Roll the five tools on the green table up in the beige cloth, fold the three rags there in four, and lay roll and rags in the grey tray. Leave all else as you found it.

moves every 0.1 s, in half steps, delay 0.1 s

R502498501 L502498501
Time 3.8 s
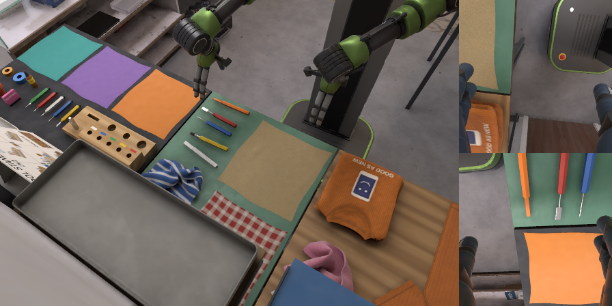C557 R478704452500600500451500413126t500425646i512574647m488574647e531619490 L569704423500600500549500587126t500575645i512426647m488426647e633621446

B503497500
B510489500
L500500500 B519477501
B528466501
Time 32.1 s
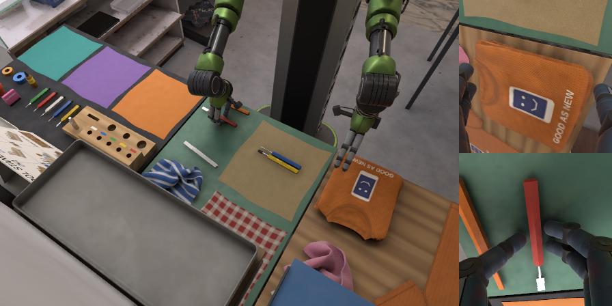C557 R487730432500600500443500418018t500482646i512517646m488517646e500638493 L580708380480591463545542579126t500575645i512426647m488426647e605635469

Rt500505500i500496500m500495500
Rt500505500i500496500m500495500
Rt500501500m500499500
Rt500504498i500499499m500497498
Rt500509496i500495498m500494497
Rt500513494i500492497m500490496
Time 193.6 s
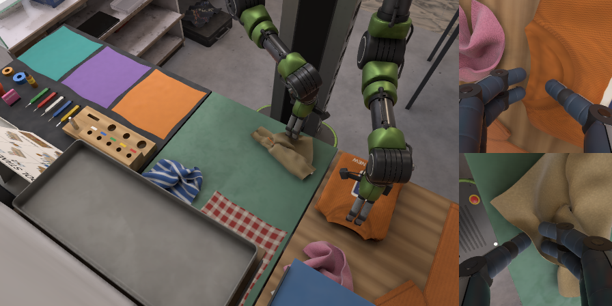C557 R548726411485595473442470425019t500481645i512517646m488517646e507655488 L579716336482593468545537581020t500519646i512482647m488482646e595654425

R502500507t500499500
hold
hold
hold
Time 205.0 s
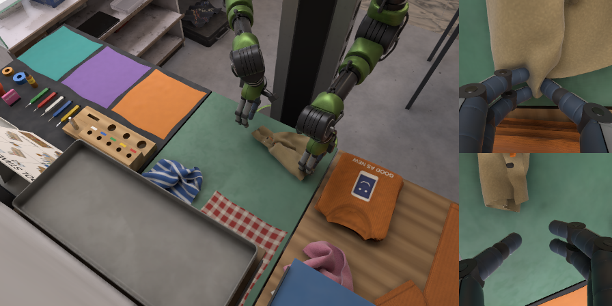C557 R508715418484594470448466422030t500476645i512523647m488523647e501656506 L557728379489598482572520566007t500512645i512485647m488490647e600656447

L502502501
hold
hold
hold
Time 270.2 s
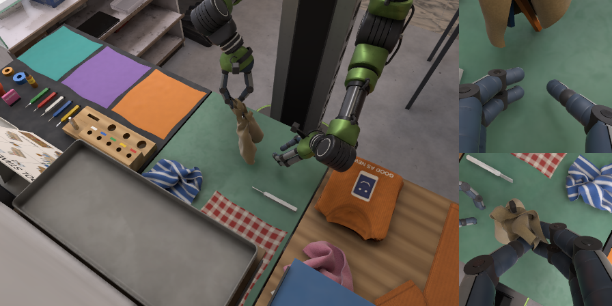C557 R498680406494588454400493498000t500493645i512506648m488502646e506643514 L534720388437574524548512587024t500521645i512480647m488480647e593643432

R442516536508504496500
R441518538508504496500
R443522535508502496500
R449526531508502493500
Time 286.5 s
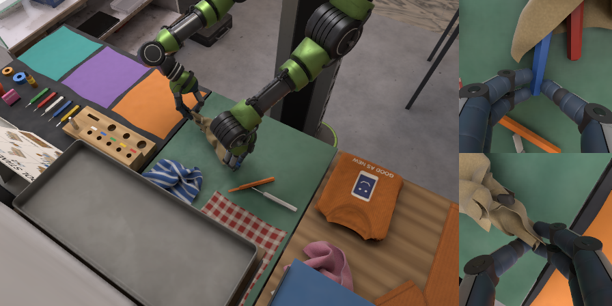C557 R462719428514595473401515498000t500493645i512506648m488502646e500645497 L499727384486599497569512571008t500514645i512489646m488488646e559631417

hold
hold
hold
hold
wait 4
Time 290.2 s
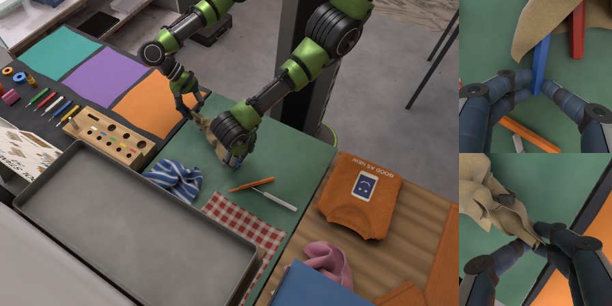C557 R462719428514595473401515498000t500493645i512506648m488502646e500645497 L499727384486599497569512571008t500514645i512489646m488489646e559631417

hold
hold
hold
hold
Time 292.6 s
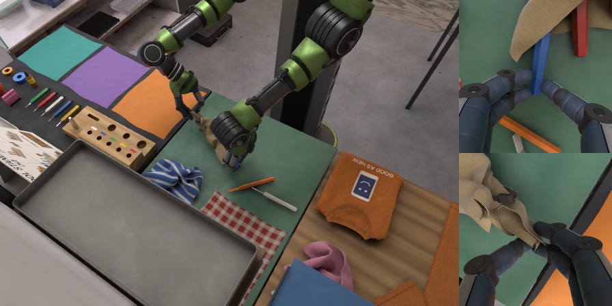C557 R462719428514595473401515498000t500493645i512506648m488502646e500645497 L499727384486599497569512571008t500514645i512489646m488489646e559631417

hold
hold
hold
hold
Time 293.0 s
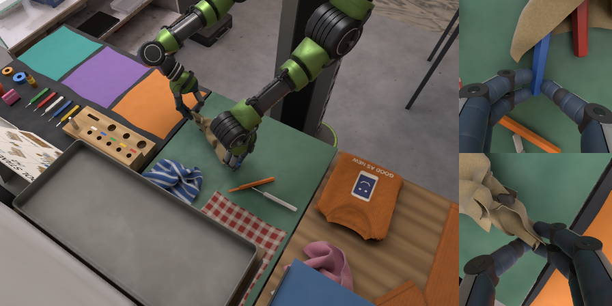C557 R462719428514595473401515498000t500493645i512506648m488502646e500645497 L499727384486599497569512571008t500514645i512489646m488489646e559631417

hold
hold
hold
Lt500494498i500506498m500504500
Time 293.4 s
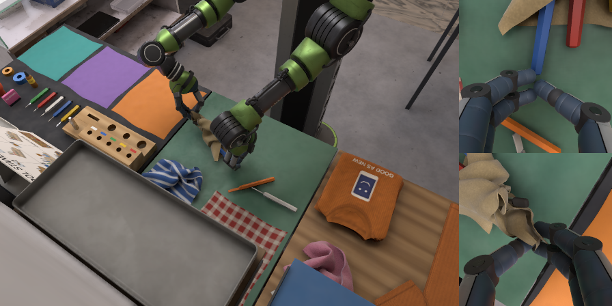C557 R462719428514595473401515498000t500493645i512506648m488502646e500645497 L499727384486599497569512571000t500505642i512493644m488496643e559631417

Li500505498
Lt500503504i500500502m500497504
Lt500502504i500500503m500499503
Lt500501503m500500502
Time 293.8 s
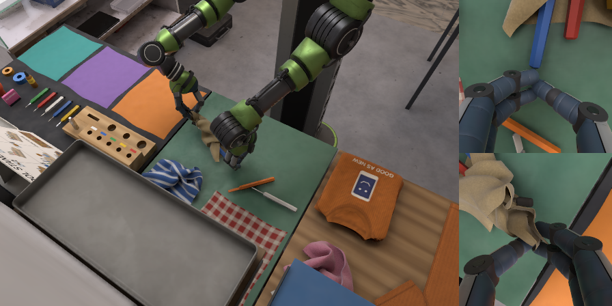C557 R462719428514595473401515498000t500493645i512506648m488502646e500645497 L499727384486599497569512571000t500506644i512494645m488495645e559631417

L504498498t500499500i500501500m500501500
L508498496t500493496i500506497m500507497
L508498496t500488494i500510496m500510496
L507498498t500488494i500509496m500510496
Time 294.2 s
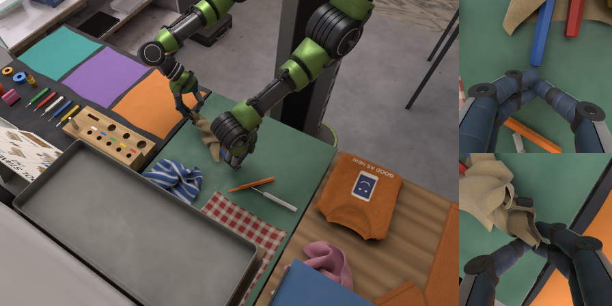C557 R462719428514595473401515498000t500493645i512506648m488502646e500645497 L500727383486599497569512571000t500504644i512496646m488497646e559631417

Lt500496499i500503499m500504499
L502498501t500499500i500501500m500501500
Lt500499500
Lt500499500i500501500
hold
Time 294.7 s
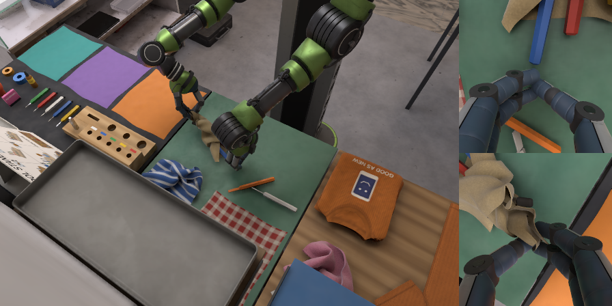C557 R462719428514595473401515498000t500493645i512506648m488502646e500645497 L500727383486599497569512571000t500505645i512496647m488496646e559631417

hold
hold
hold
hold
hold
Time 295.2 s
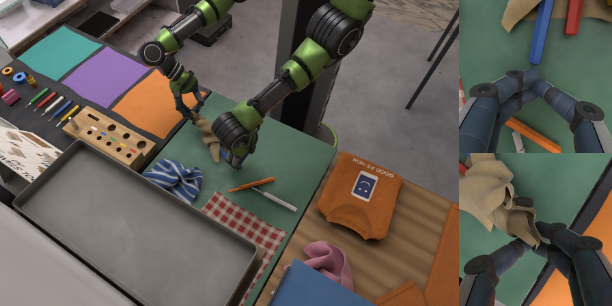C557 R462719428514595473401515498000t500493645i512506648m488502646e500645497 L500727383486599497569512571000t500505645i512496647m488496646e559631417

hold
hold
hold
hold
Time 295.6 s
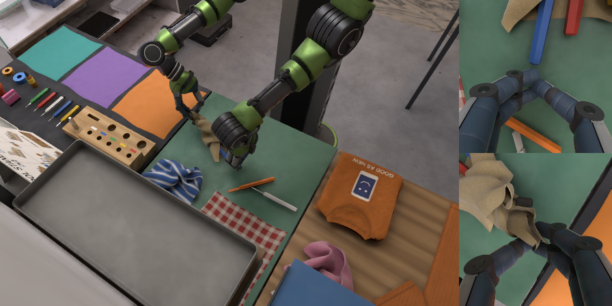C557 R462719428514595473401515498000t500493645i512506648m488502646e500645497 L500727383486599497569512571000t500505645i512496647m488496646e559631417

hold
hold
hold
hold
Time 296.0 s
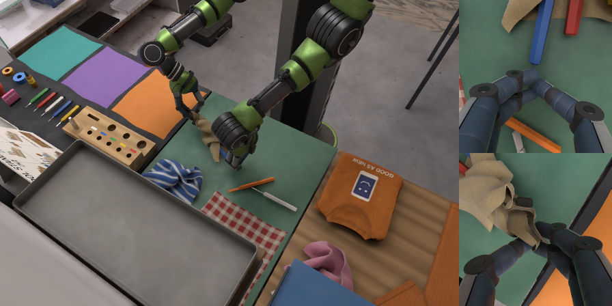C557 R462719428514595473401515498000t500493645i512506648m488502646e500645497 L500727383486599497569512571000t500505645i512496647m488496646e559631417

hold
hold
hold
hold
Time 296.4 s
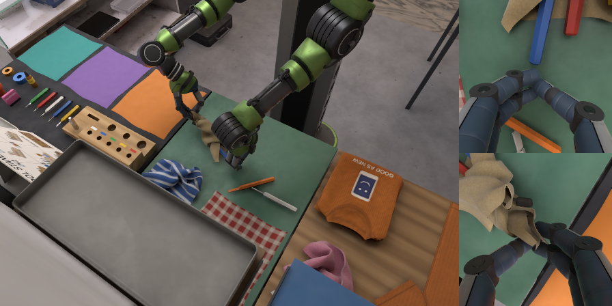C557 R462719428514595473401515498000t500493645i512506648m488502646e500645497 L500727383486599497569512571000t500505645i512496647m488496646e559631417

hold
hold
hold
hold
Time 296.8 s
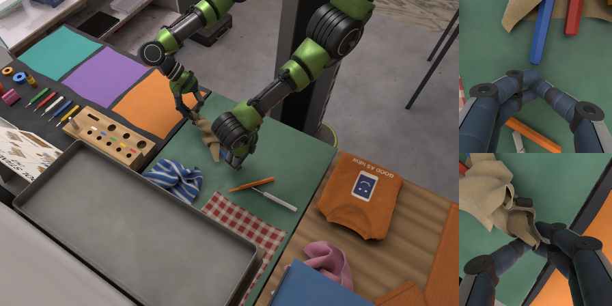C557 R462719428514595473401515498000t500493645i512506648m488502646e500645497 L500727383486599497569512571000t500505645i512496647m488496646e559631417

hold
hold
hold
hold
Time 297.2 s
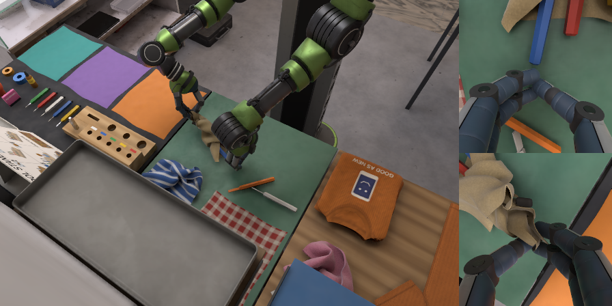C557 R462719428514595473401515498000t500493645i512506648m488502646e500645497 L500727383486599497569512571000t500505645i512496647m488496646e559631417

hold
hold
hold
hold
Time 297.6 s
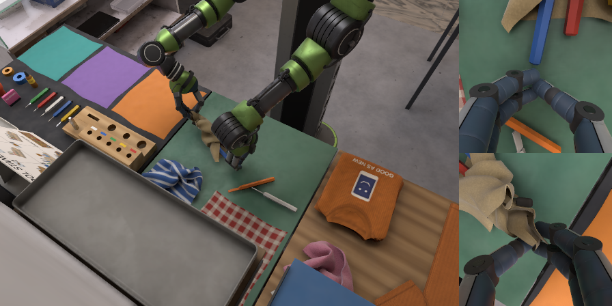C557 R462719428514595473401515498000t500493645i512506648m488502646e500645497 L500727383486599497569512571000t500505645i512496647m488496646e559631417

hold
hold
hold
hold
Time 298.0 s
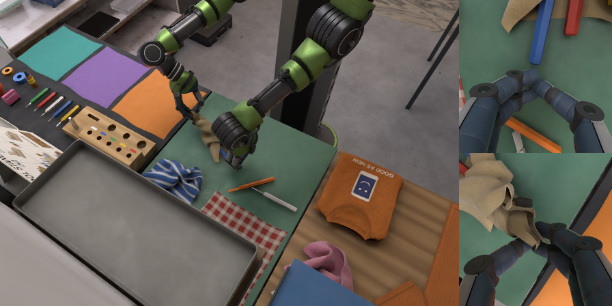C557 R462719428514595473401515498000t500493645i512506648m488502646e500645497 L500727383486599497569512571000t500505645i512496647m488496646e559631417

hold
hold
hold
hold
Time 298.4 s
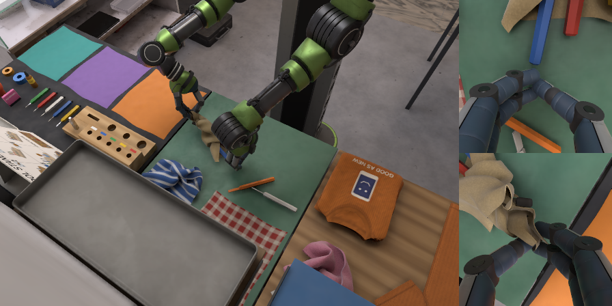C557 R462719428514595473401515498000t500493645i512506648m488502646e500645497 L500727383486599497569512571000t500505645i512496647m488496646e559631417

hold
hold
hold
hold
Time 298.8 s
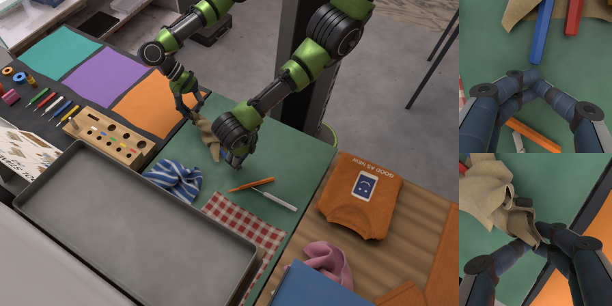C557 R462719428514595473401515498000t500493645i512506648m488502646e500645497 L500727383486599497569512571000t500505645i512496647m488496646e559631417

hold
hold
hold
hold
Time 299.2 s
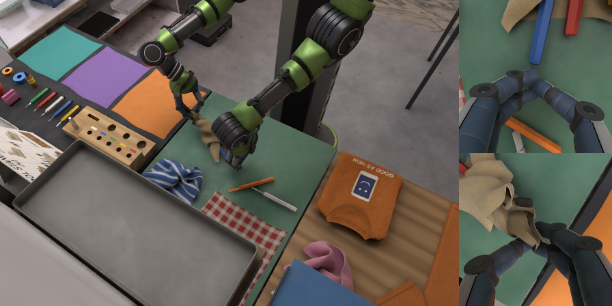C557 R462719428514595473401515498000t500493645i512506648m488502646e500645497 L500727383486599497569512571000t500505645i512496647m488496646e559631417

hold
hold
hold
hold
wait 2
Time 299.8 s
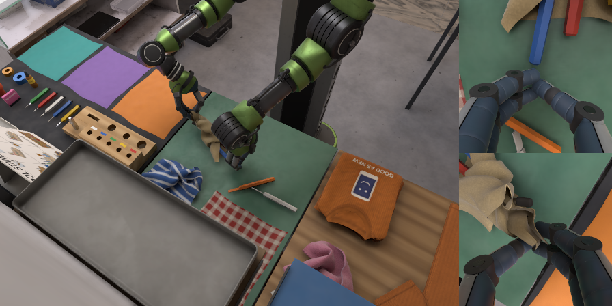C557 R462719428514595473401515498000t500493645i512506648m488502646e500645497 L500727383486599497569512571000t500505645i512496647m488496646e559631417

hold
hold
hold
hold
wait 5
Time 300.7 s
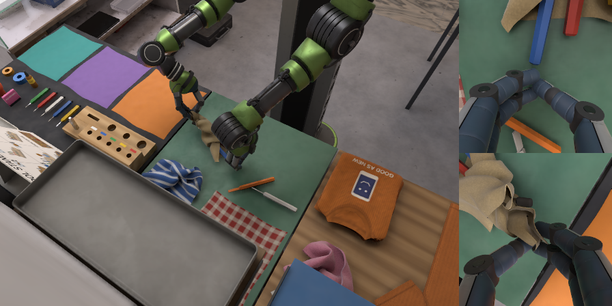C557 R462719428514595473401515498000t500493645i512506648m488502646e500645497 L500727383486599497569512571000t500505645i512496647m488496646e559631417

hold
hold
hold
hold
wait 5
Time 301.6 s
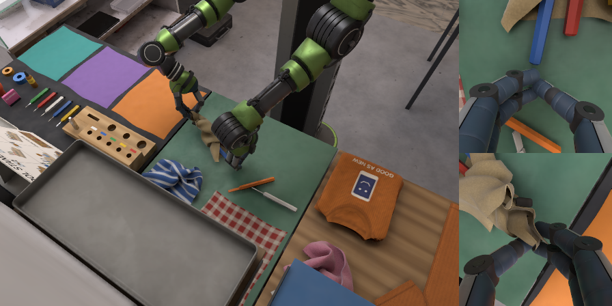C557 R462719428514595473401515498000t500493645i512506648m488502646e500645497 L500727383486599497569512571000t500505645i512496647m488496646e559631417

hold
hold
hold
hold
hold
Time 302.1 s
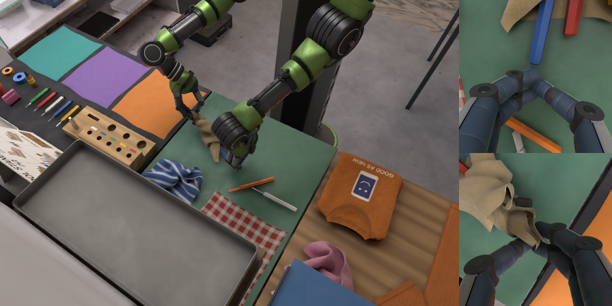C557 R462719428514595473401515498000t500493645i512506648m488502646e500645497 L500727383486599497569512571000t500505645i512496647m488496646e559631417

hold
hold
hold
hold
hold
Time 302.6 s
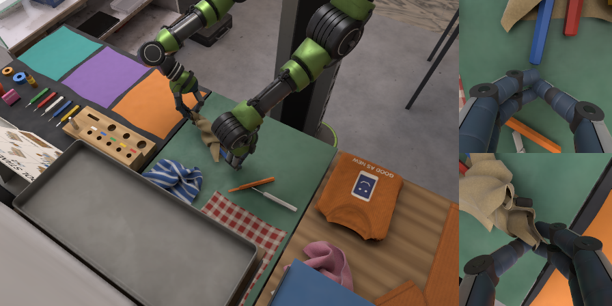C557 R462719428514595473401515498000t500493645i512506648m488502646e500645497 L500727383486599497569512571000t500505645i512496647m488496646e559631417

hold
hold
hold
hold
hold
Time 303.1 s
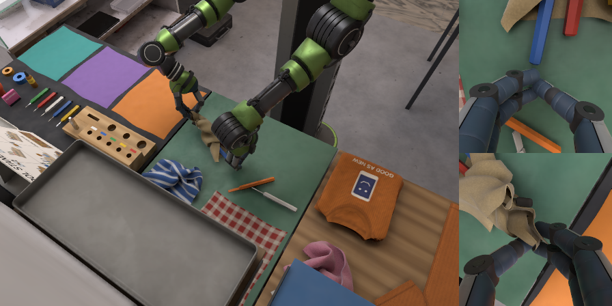C557 R462719428514595473401515498000t500493645i512506648m488502646e500645497 L500727383486599497569512571000t500505645i512496647m488496646e559631417

hold
hold
hold
hold
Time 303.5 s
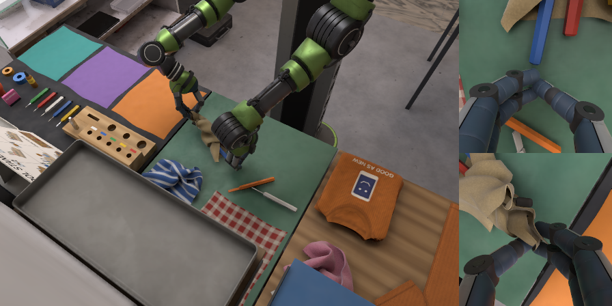C557 R462719428514595473401515498000t500493645i512506648m488502646e500645497 L500727383486599497569512571000t500505645i512496647m488496646e559631417

hold
hold
hold
hold
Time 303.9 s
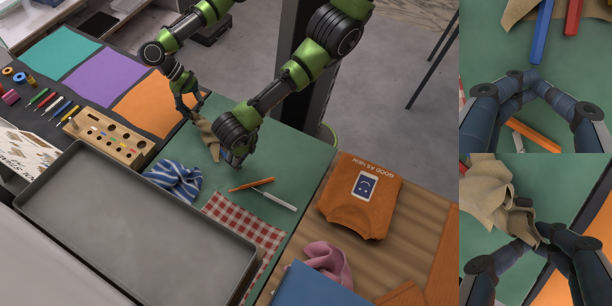C557 R462719428514595473401515498000t500493645i512506648m488502646e500645497 L500727383486599497569512571000t500505645i512496647m488496646e559631417

hold
hold
hold
hold
hold
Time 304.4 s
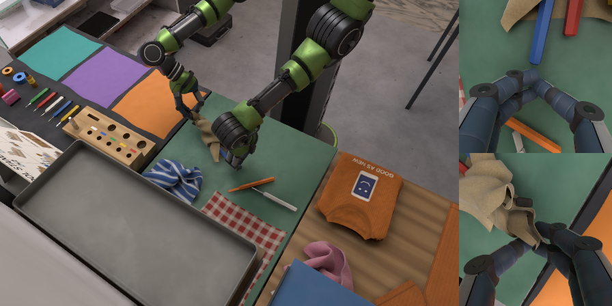C557 R462719428514595473401515498000t500493645i512506648m488502646e500645497 L500727383486599497569512571000t500505645i512496647m488496646e559631417

hold
hold
hold
hold
hold
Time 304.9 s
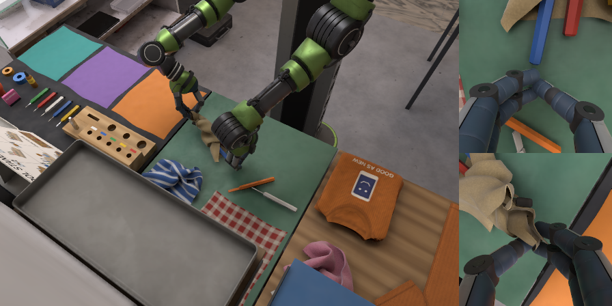C557 R462719428514595473401515498000t500493645i512506648m488502646e500645497 L500727383486599497569512571000t500505645i512496647m488496646e559631417

hold
hold
hold
hold
hold
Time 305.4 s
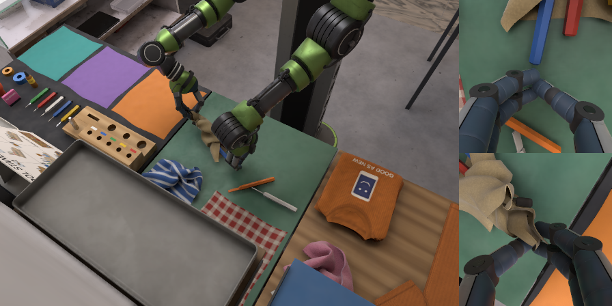C557 R462719428514595473401515498000t500493645i512506648m488502646e500645497 L500727383486599497569512571000t500505645i512496647m488496646e559631417

hold
hold
hold
hold
hold
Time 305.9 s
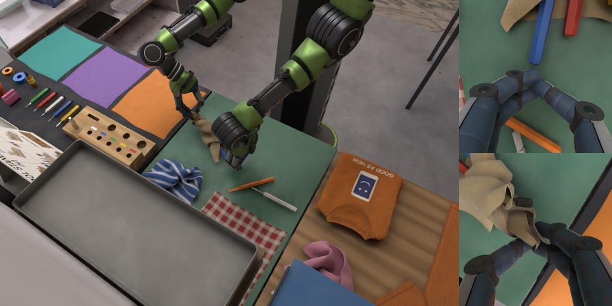C557 R462719428514595473401515498000t500493645i512506648m488502646e500645497 L500727383486599497569512571000t500505645i512496647m488496646e559631417

hold
hold
hold
L496500502500506497500i500501499m500501499
L491502506501510496500t500503500i500497500m500497500
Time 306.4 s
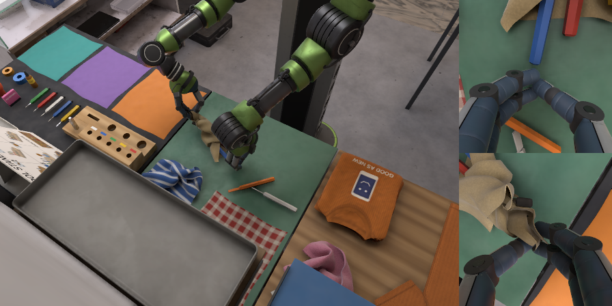C557 R462719428514595473401515498000t500493645i512506648m488502646e500645497 L500727383486599497569512571000t500505645i512496647m488496646e559631417

L485502506500514493500t500509500i500491500m500490500
L486502509500514493500t500513500i500487500m500487500
L487500510
L489500512t500507500
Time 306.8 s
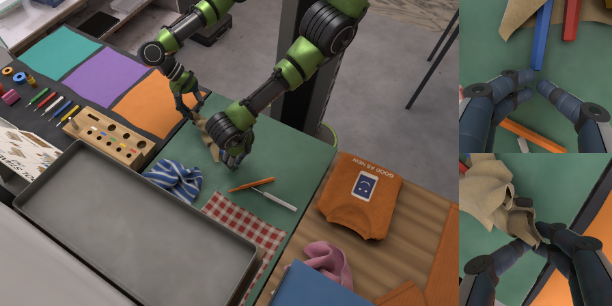C557 R462719428514595473401515498000t500493645i512506648m488502646e500645497 L498727384490599499575509565010t500514645i512487646m488487646e552627415

L489498512500502500500
L490498513
L489500514
L488500516
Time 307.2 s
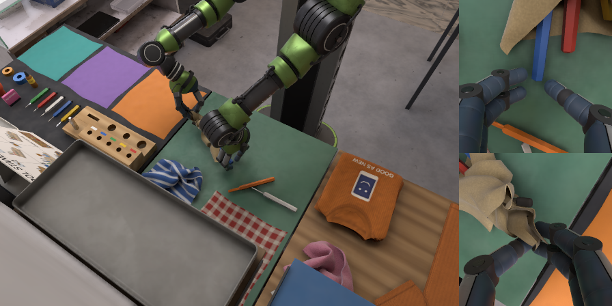C557 R462719428514595473401515498000t500493645i512506648m488502646e500645497 L495728386490600499576508564019t500519645i512483646m488483646e550625415

L485500516
L485500519
L484500521
L485498524
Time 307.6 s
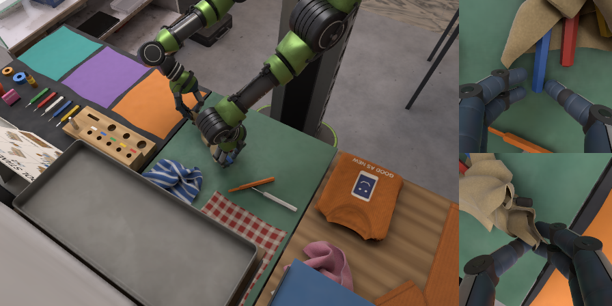C557 R462719428514595473401515498000t500493645i512506648m488502646e500645497 L492728389490600499576508564019t500519645i512483646m488483646e547623415

L483498522
L486498525
L490498517
hold
